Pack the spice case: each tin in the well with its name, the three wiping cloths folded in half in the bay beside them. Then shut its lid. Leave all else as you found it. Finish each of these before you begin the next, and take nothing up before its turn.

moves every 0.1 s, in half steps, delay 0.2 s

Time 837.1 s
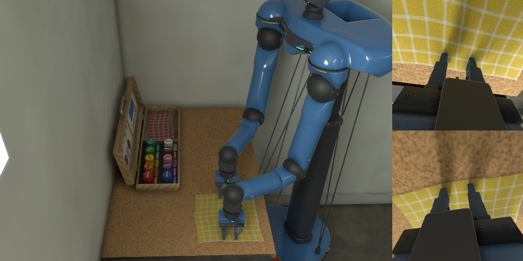C537 R534831576500600499600500503037e567777649 L535831522500600499600500502037e600782568

hold
R497504501500500500492 L500504500501500498492
hold
hold
hold
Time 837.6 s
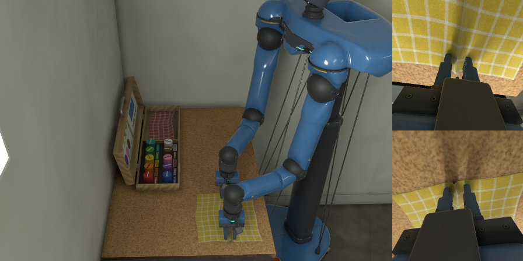C537 R534831576500600500600500503022e567777649 L535831522500600500600500502022e600782568

R500504500500500500493 L500504500500500500493
hold
hold
R499504502500500500497 L500504500502500501497
hold
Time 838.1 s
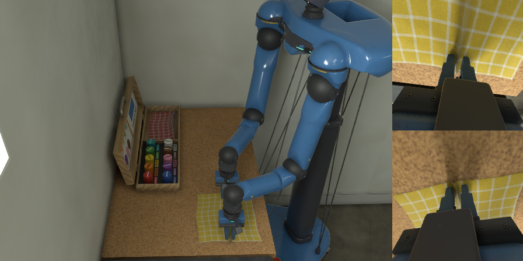C537 R534831576500600500600500503016e567777649 L535831522500600500600500502015e600782568

hold
R497504501500502500493 L500504500500500500494
R497504501500502500493 L500504500500500500494
R500504500500500500495 L500504500501500498495
hold
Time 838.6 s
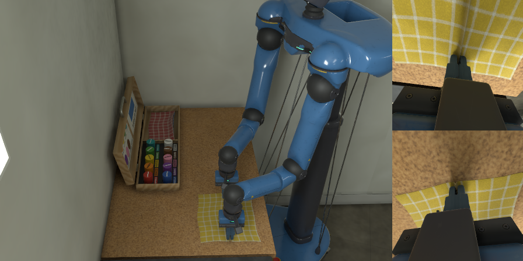C537 R534831576500600500600500502003e567777649 L535831522499600500600501502004e600782568

hold
hold
hold
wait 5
R500494500 L500494500499500502500
R497482501501500503500 L499482502501500504500
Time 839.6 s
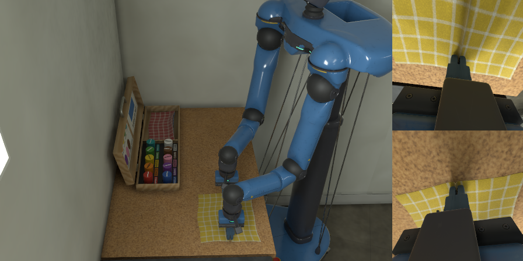C537 R534831576500600500600500502002e567777649 L535831522500600500600500502002e600782568

R497468501500500506500 L497468501500500506500
R496454499500500513500 L496454499499500510500
R494440500500500519500 L492438499501500517500
R487428500500500525500 L485428500500500525500
R476426503500500527500 L479426502499500529500
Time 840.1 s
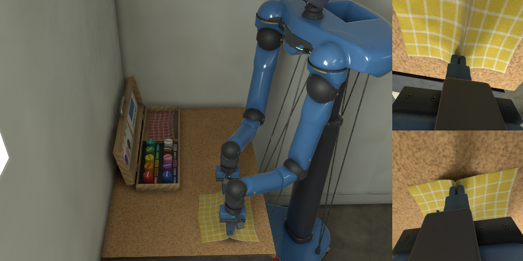C537 R533820576491600499600509502002e568777649 L534820522491600500600509502002e601782568

R467426506501498530500 L471426505499498529500
R456428513501496530500 L462430513499496529500
R449434522500494527500 L457436522500494527500
R446446531499494523500 L461446532499494523500
R450458539499494516500 L463456538499494516500
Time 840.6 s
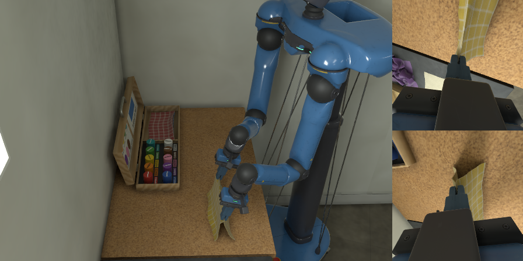C537 R523800579465594498594535505002e569777649 L525801525465594498593535505002e602782569

R452464546500494513500 L464462547500494513500
R450466553500492513500 L463466556499492510500
R451472562499492510500 L467472563499490510500
R453476569499492508500 L469476570499492508500
R457482570500490506500 L473480573500492506500
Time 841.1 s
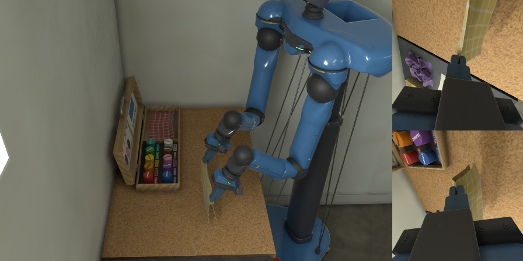C537 R507790595454588494588547511002e568779657 L515790541453588493587547512002e602783572

R459486569500490506500 L477486572500492506500
R462490568500492506500 L481492572500492506500
R466494569500492506500 L484494570500492506500
R467496569500492506500 L486496571500490506500
R471496571499492504500 L485496573499490504500
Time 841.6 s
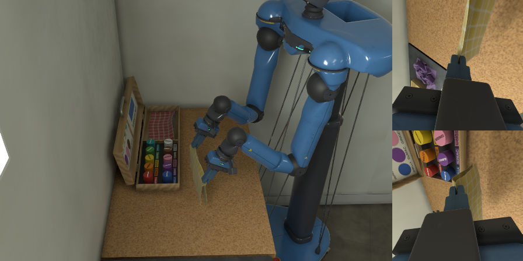C537 R498787612450586489584551518002e570782668 L509787559450586489584551518002e603783576

R473496571499492504500 L487496575499492504500
R474498569501492504500 L490496572501494504500
R479500560501494503500 L493498563501494503500
R487498548499494502500 L496500551500494500500
R490500537 L499500537500496500500
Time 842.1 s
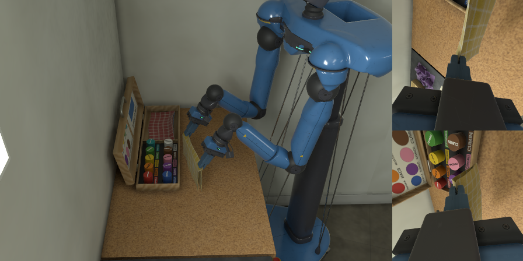C537 R490786631448584484581554524002e574783676 L506786578448584485581554524002e601783579

R494500525501498503500 L498498527
R498500512 L498498512500498500500
hold
L500500500
hold
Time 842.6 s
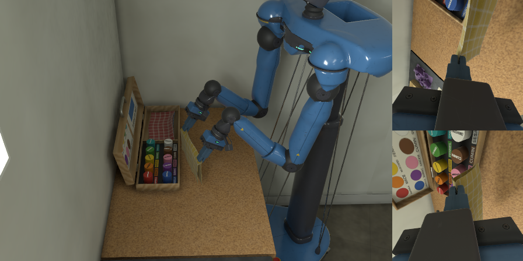C537 R489786637448584483580555526002e576784678 L505786585448584483580554526002e600782581

hold
L502500501
hold
B500500496
B500500483
B500500465
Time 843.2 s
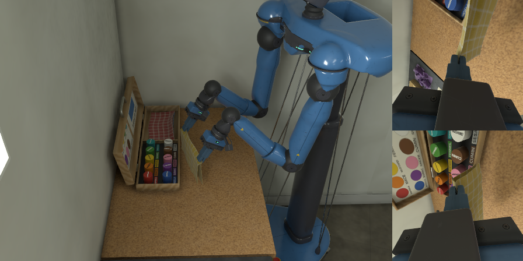C537 R489786637448584484580555525002e576783678 L505786585448584483580554525002e600783581

B500500450
B500500442
B500500441
B500500446
R500498500500500500500 B500500458
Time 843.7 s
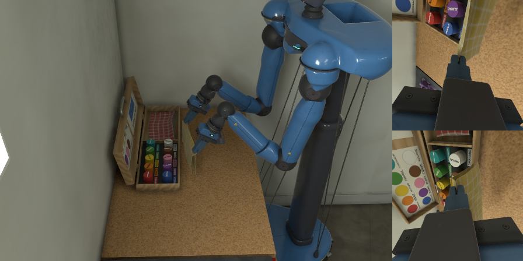C537 R491786661446584493583555510002e585784685 L498786607446584493583554510002e590783585

B500500474
hold
hold
hold
hold
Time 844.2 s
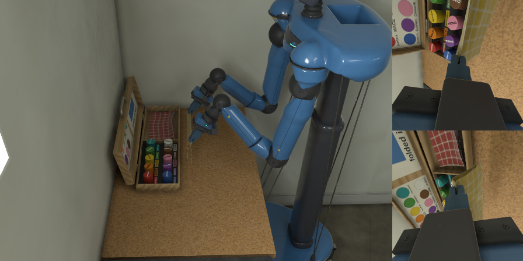C537 R494786672445584498584555503002e589783687 L496786617446584498584554503002e586783588

hold
hold
hold
hold
hold
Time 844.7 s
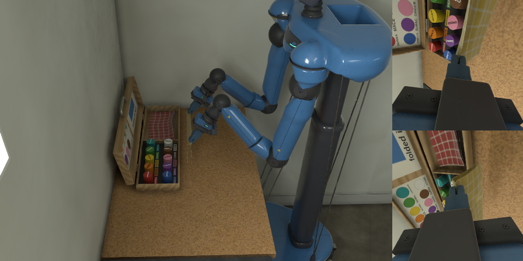C537 R494786671445584498584555503002e589783687 L496786617446584498584554503002e586783588

hold
hold
hold
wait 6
R500500510 L500500510
R499500520 L499500520
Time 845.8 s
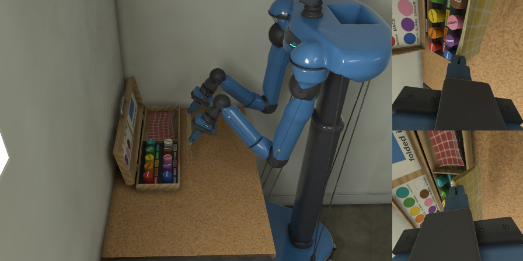C537 R494786671445584498584555503002e589783687 L496786617446584498584554503002e586783588

R499498530 L499498530
R497498540500500502500 L497498540500500502500
R494498552 L494498552
R492498560500500502500 L492498560500500502500
R490498566500502504500 L490498566500500504500
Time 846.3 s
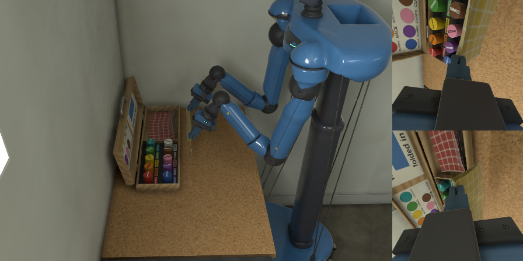C537 R493786681445583498583555503002e590784688 L495786626445584498584555503002e583782591

R486500572500502504500 L486500570500502504500
R484500572502500504500 L484498572500502504500
R482498569502500504500 L482498569500500504500
R480498567500502504500 L480500567500500504500
R478498563500502504500 L478498563502502506500
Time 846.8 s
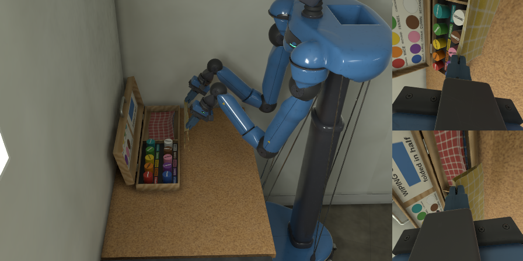C537 R489786700442582498581558503002e588783690 L491786645442582497582558503002e576778601

R476498561500500506500 L474498561502502506500
R472498559 L470498559500500504500
R460500559502500504500 L462498559500500506500
R448500560502500506500 L450500560500500506500
R440500556500502508500 L440502556500500506500
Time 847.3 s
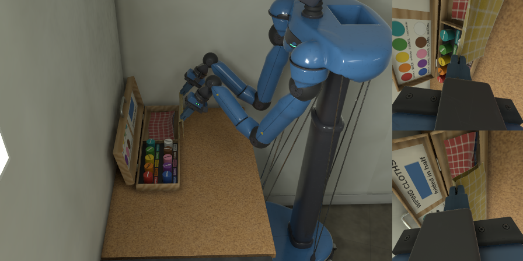C537 R481786717439579498579561503002e579782694 L483786662439579497579561503002e569773612

R436502548500502508500 L434500546500502506500
R435502530500500506500 L433500530502502506500
R434500514500500506500 L434502514502500508500
R432502502502500506500 L434506502
R434506496502500506500 L434508496500500506500
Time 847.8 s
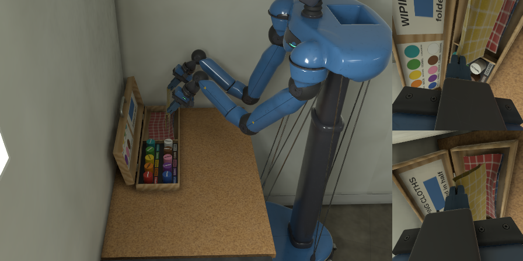C537 R463786728435576497576565503002e567778701 L465786674434575497575566503002e558764621

R438510496500500506500 L436508496500502506500
R444512496 L440510496
R450510496500500504500 L450508496500500504500
R460506497 L460508497
R470504497500502504500 L470506495
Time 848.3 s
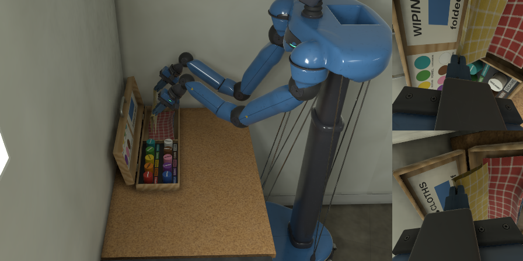C537 R446789727432573497573568503002e557774703 L448789673432573497573568502002e549756623

R480504497 L478502495502500502500
R490500498 L490502498
R498498500 L498500500500500502500
L500498500
hold
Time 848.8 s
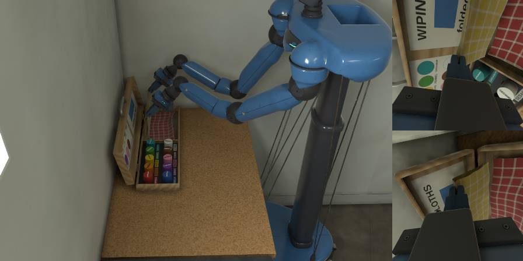C537 R441790727431572498572570502002e554772703 L443790673431572498572569503002e546753624

hold
R500500500500498500500
hold
hold
R502498500
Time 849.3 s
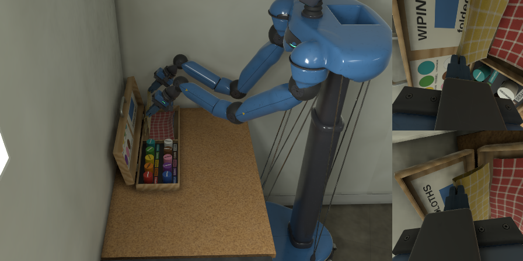C537 R441790727431572497572569503002e554772703 L443790673431572497572569503002e546753624

hold
hold
hold
hold
hold
hold
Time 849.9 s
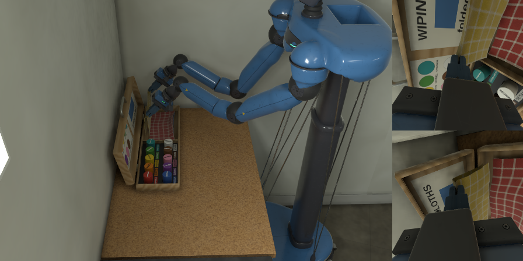C537 R441790727431572497572569503002e554772703 L443790673431572497572569503002e546753624

hold
hold
hold
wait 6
R498504500 L498504500
R494510500 L496510500
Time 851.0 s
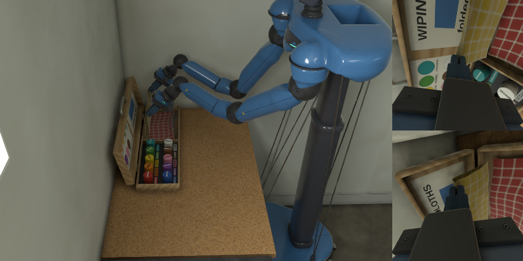C537 R441790727431572497572569503002e554772703 L443790673431572497572569503002e546753624

R494518500 L494516500
R496524500 L494522500
R500530500500500498500 L500530500500500498500
R506532500500500496500 L506534500500500496500
R518530501500500494500 L518532501500500494500
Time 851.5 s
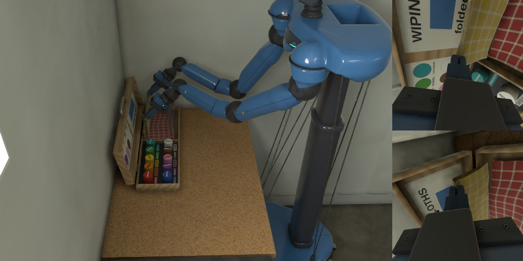C537 R440797727432573497573569503002e554773703 L442797673431573497573569503002e545752624

R528528501500500492500 L530526501500500492500
R532524501500500492500 L534524501500500492500
R532524501500500490500 L532524501500500490500
R532524501500500490500 L530526501500500490500
R530526501500500490500 L530526499500500490500
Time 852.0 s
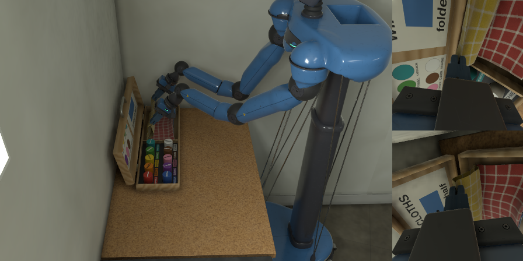C537 R447804727437578497578563503002e558774702 L449804673437577498577563503002e548755623

R530528501500500490500 L530526501500500490500
R530526501500500490500 L530526501500500490500
R530526501500502490500 L530528501500500488500
R530528501500502488500 L528528501500500488500
R528528501500500488500 L528526501500500490500
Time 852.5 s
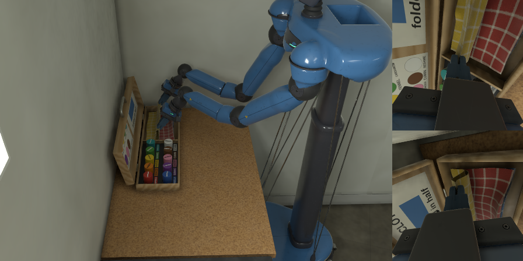C537 R455811728445583498583556503002e562776701 L457811673445583498583555503002e550758622

R528528501500500490500 L530528501500500490500
R530528501500500492500 L528528501500500492500
R528526501500500492500 L528526501500500492500
R524522501500500494500 L526522501500500494500
R522520501500500496500 L520520499500500496500
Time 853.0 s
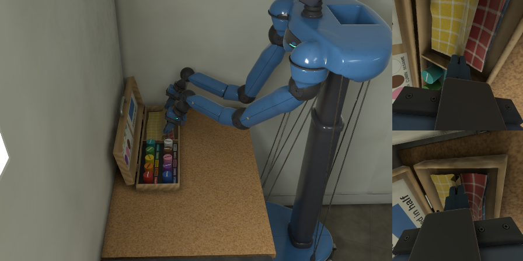C537 R463819728452588498588548503002e565778700 L465819674452588498588548504002e553760622

R516516501500500496500 L516516499500500496500
R510510500 L510510500
L504504500
hold
hold
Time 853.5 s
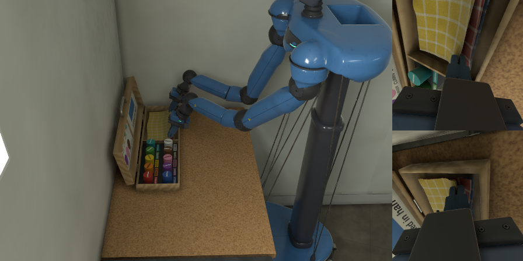C537 R467823728455589498589545503002e567779700 L469823674454589498589546504002e554761621

R500498500500500500513 L500498500500500500513
hold
R498498500
L500498500
hold
R502496500 L502496500
R506486500500500498500 L506486500500502498500
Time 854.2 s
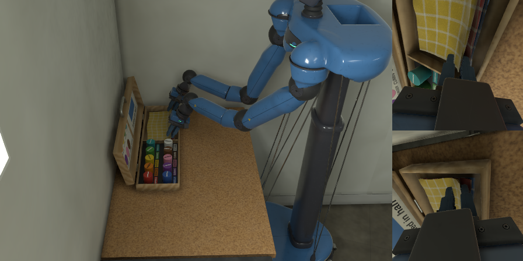C537 R466823728455589498589545503015e567779700 L469823674454589498589546504015e554761621

R512474500500500496500 L512476500500502496500
R518462501500500494500 L516464501500500494500
R522456501500500492515 L522456501500500492515
R524454501500500490500 L524454501500500490500
R524456501500500490529 L524456501500500490529
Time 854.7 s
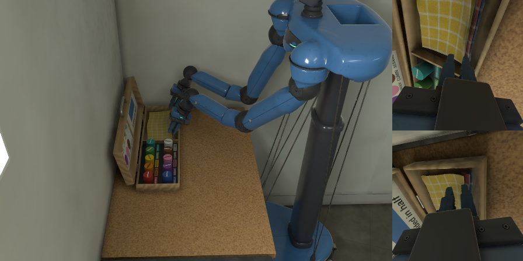C537 R471814728459591498591541503015e567779700 L473814674459591499591541503015e556762620

R520462501500500490500 L520462501500500490500
R516472501500500490500 L518472501500500490500
R510486500 L510484500
R504496500
hold
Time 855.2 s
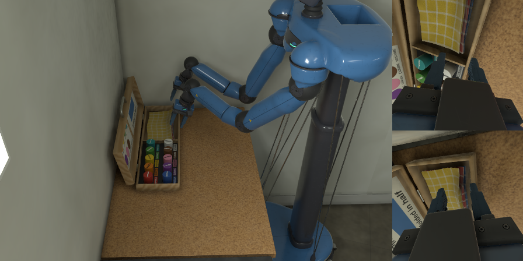C537 R475806728466594499594534503044e565778701 L477806674466594499594534503044e556762621

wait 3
L500500500
L500500502
hold
L500500500
hold
R500498498 L500500498
R496492492500500502500 L504498490
R492484486500500504496 L509496480
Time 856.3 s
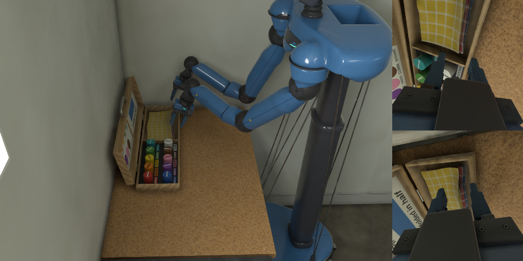C537 R475806729466594499594534503044e565778701 L477806674466594499594534503044e555762621

R491474478500500504500 L513496468
R487466468500500506493 L517494459
R481460461500500508500 L522494449
R477454455500500510494 L526494439
R472446447500500510500 L528492427
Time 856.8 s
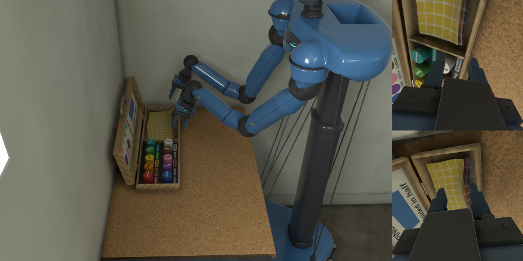C537 R472800723462592499592538503037e564777699 L481805666466594499594534503044e560768614

R468442441500500512497 L531492419
R464442439500500512500 L533494415
R462444439500500512497 L533494411
R462448439498498512500 L531496409
R460454441498498510500 L529496409
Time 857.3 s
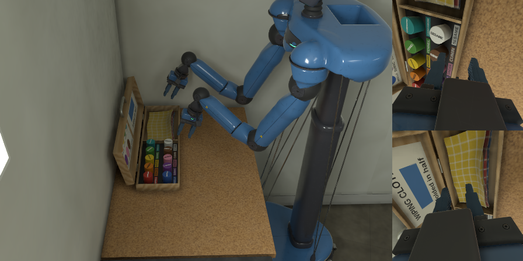C537 R463783706451587499587549503027e557775695 L490803642466594500594534503044e571777600

R458460443500500510500 L529498409
R458464443500500510500 L527500411
R456468445500500510500 L527500409
R454470446500500510500 L527500409
R454470446500500508500 L525502409498498500500
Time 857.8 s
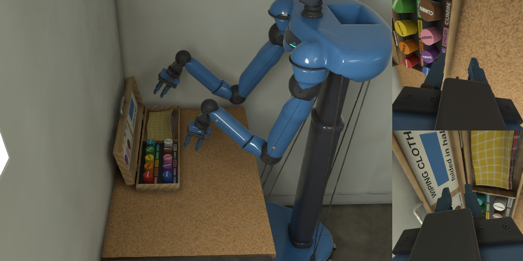C537 R452773691444583498583556503027e549771689 L497802620466594500594534503044e583782588

R452472446500500508500 L523502409
R450476446500500508500 L523502409
R450478450500500508500 L523504407
R450478452500500508500 L521504409
R449482454500500506500 L519504413
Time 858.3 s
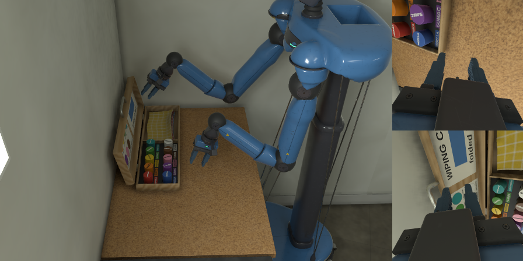C537 R437766675437578498578563503027e540765683 L504803591466594499594534504044e595784581

R453486458500498506500 L517504422
R457490465 L514504432
R465494473498500504500 L512504442
R471496477 L510504452
R479498483500500502500 L507504466
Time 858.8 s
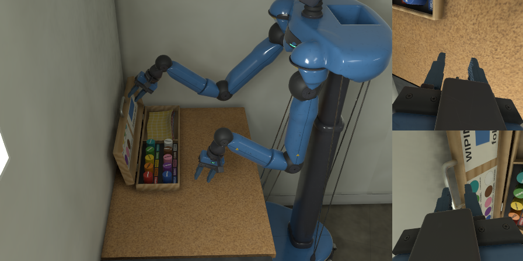C537 R425762664434575498575566503027e532757678 L509804572466594499594534504044e601784581

R486498490 L505502476
R494498494 L504500486
R498498498 L502500496
hold
hold
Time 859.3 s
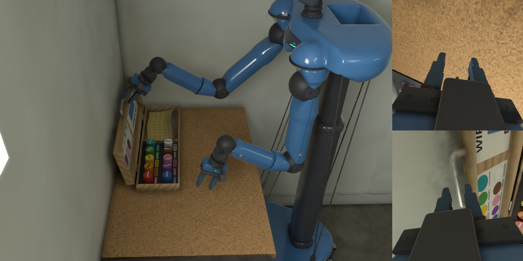C537 R421762661433575497575567503027e530755676 L510805565466594499594534504044e601784581

hold
hold
R496504500
R492510500
R486516500
R482522499
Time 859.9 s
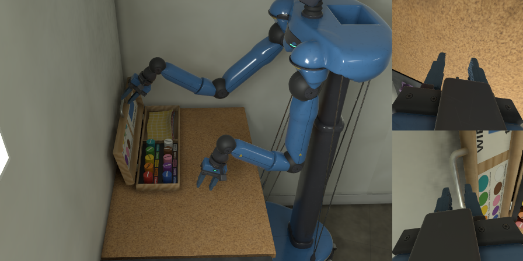C537 R420763661433575497574567503027e529755676 L510805565466594499594534504044e601784581

R480524501
R482522501
R486516500
R490510500
R496504500
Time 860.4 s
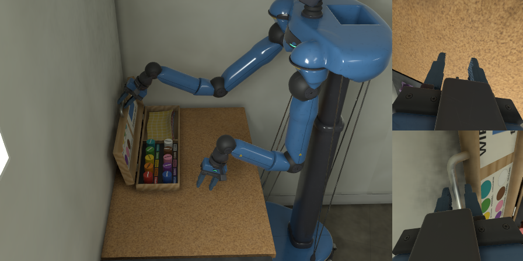C537 R415769661434575497575567503027e528753676 L510805565466594499594534504044e601784581

R500502500
R500500500500500500497
R500500500
hold
hold
hold
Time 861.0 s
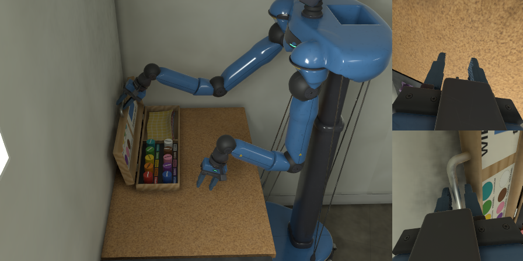C537 R414770661433575497574567503027e528752676 L510805565466594499594534504044e601784581

R502500500500500500497
hold
R500498500500500500497
R500498500
R500500500500500500497
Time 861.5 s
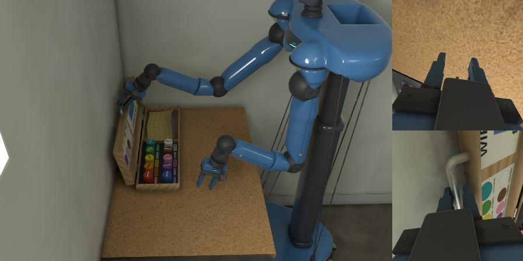C537 R414770661433575497574567503018e528753676 L510805565466594499594534504044e601784581

hold
R500498500500500502497
hold
R502500500500500500497
hold
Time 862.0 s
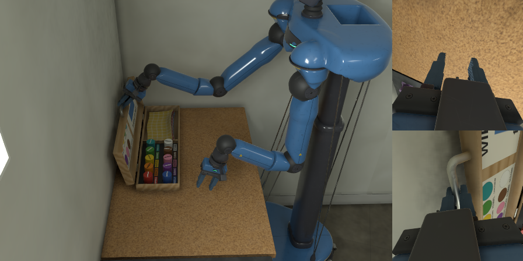C537 R414770661433574497574567503012e528753676 L510805565466594499594534504044e601784581

hold
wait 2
R506498500
R510498500
R516496501
R520496501
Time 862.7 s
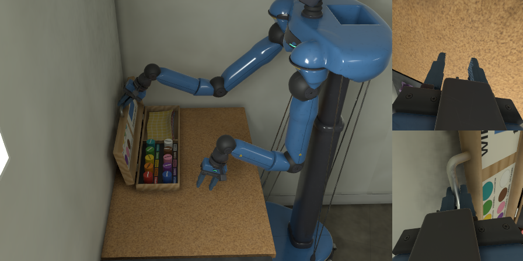C537 R415770661433574497574567502012e528753676 L510805565466594499594534504044e601784581

R522496501
R526496501
R530496501
R532496501
R536498501
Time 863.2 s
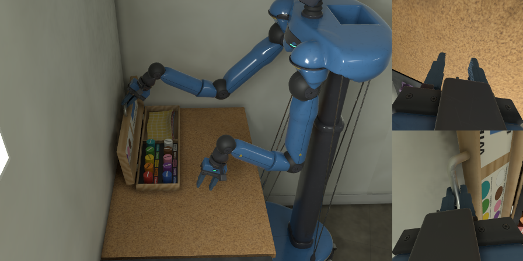C537 R420768661433574497574568502012e532758677 L510805565466594499594534504044e601784581

R540498501
R544500501
R546502501
R550506502
R552508502
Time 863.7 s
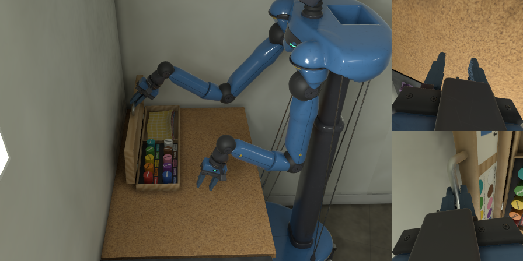C537 R431767662432574497574568502012e540764677 L510805565466594499594534504044e601784581

R554512502
R554514502
R552518502
R552520502
R552524502
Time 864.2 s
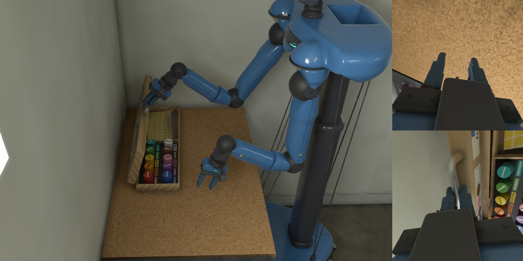C537 R447770662432574497574568502012e551772679 L510805565466594499594534504044e601784581

R550526502
R548528502
R546530503
R544532503
R542534501
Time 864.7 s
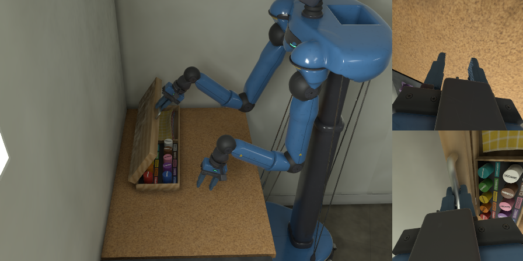C537 R460775663433574497574567503012e565778681 L510805565466594499594534504044e601784581

R540536501
R540538501
R538542503
R536542503
R532544503
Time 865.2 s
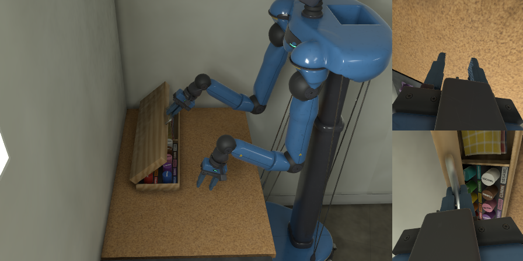C537 R472785663433574497574567503012e579782684 L510805565466594499594534504044e601784581

R530546501
R528548503
R526546503
R522544503
R518542501
